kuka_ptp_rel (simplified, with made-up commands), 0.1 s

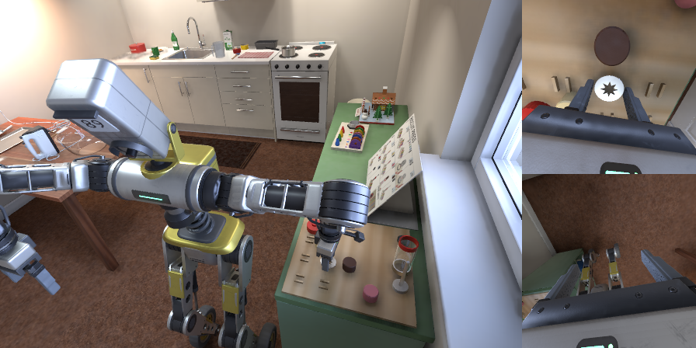R joints 116 44 -91 112 -66 98 -111, 373 -155 306, 0 0 -100, 0 -100 0, 110. L joints -42 118 -88 130 -76 -42 -118, -55 457 29, -1 0 -100, 98 -18 -1, 54. Torso joints 431. Base. Camera 550 506 831, -75 -31 -59, -31 94 -10

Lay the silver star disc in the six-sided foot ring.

L: GRIP(48.0)
